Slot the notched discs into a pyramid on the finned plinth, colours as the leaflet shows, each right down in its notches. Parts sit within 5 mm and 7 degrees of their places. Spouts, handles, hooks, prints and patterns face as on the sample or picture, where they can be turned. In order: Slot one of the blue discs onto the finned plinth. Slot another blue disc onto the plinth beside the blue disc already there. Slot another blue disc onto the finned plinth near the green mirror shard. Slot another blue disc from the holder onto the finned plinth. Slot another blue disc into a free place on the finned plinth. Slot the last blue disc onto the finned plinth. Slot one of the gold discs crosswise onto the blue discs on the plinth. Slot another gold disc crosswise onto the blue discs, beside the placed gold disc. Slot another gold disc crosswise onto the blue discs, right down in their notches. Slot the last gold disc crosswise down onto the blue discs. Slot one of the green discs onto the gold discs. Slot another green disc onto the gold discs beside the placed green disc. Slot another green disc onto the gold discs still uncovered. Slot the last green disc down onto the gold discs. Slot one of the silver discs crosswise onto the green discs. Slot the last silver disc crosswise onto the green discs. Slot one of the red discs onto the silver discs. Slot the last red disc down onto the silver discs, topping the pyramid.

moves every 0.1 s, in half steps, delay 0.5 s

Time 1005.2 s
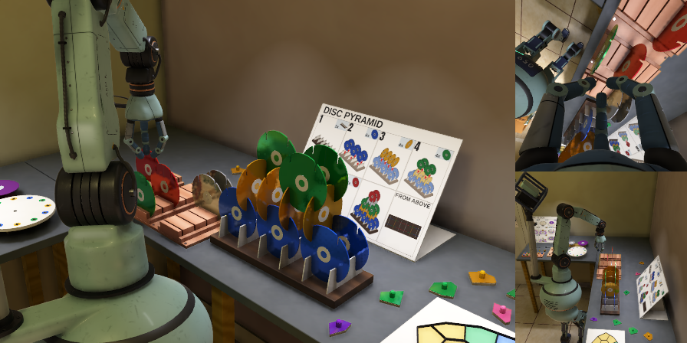C523 R428629585500600498573501568019t500482647i515509646m485509646e421520512

R500504500
hold
hold
hold
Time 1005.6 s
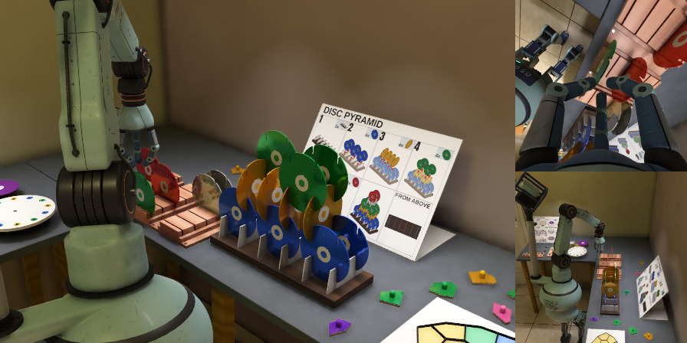C523 R425635586500600498573501568019t500482647i515509646m485509646e421522516

R500510500
R502520500498500500500t500505500i496498500m503498500
R502532500
R500536500t500505500i496498500
R500530500t500505500i496497500m503498500
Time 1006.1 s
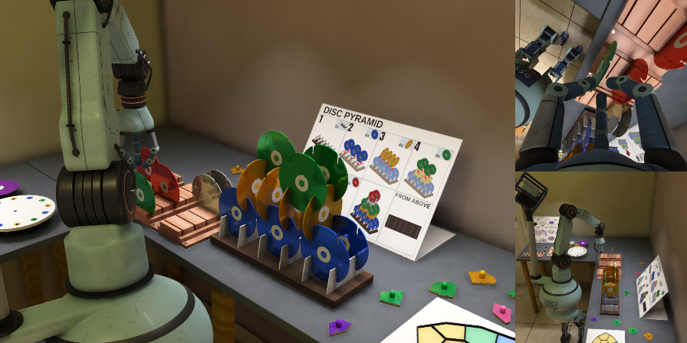C523 R425635586500600498573502568019t500482647i515509646m485509646e421522517

R500520498t500505500i496497500m503498500
R500510498t500505500i496497500m503498500
R500504500t500500499i500499500m504498500
Rt500499499m504497500
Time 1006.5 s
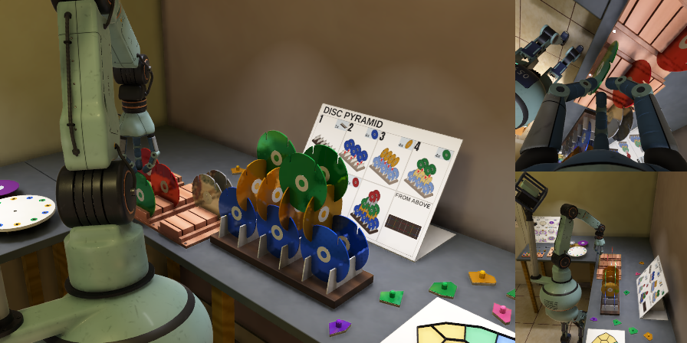C523 R425640586500600497573502568013t500487647i512507647m487508646e421524521

Ri501500499m504497500
R500502500m504497500
Ri498499499m501498499
Rt500509496i488493494m511493493
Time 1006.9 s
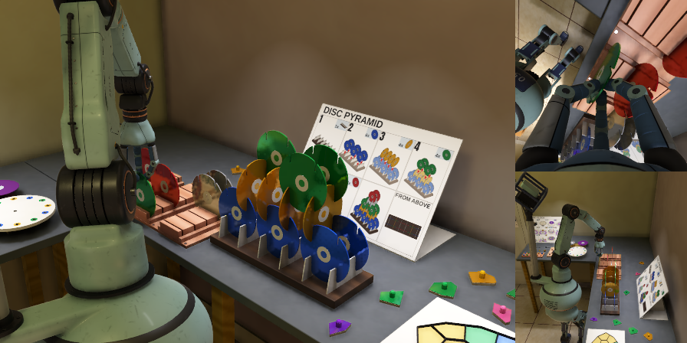C523 R425644586500600497573502568006t500490647i509506647m490507647e421524522

Rt500517490i479488486m520488484
R500498500t500522486i474485479m525485478
R500490500t500521487i476486481
R500480500
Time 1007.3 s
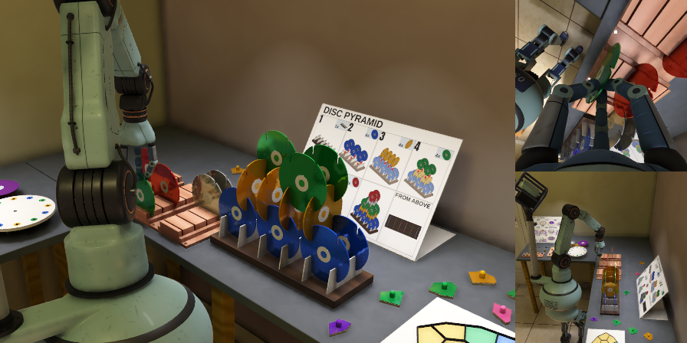C523 R425644586500600497573502568004t500488647i510506646m493505647e421524522

R500464500
R502450500
R504440498
R509436493
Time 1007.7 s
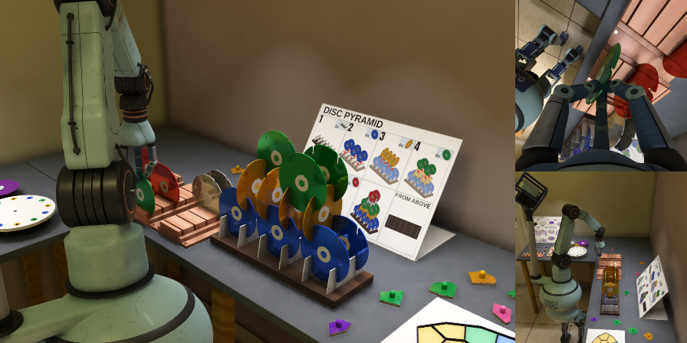C523 R425643586500600497573502568000t500491645i506504645m495504645e421524522

R527434482
R546432472
R563432461
R572434454
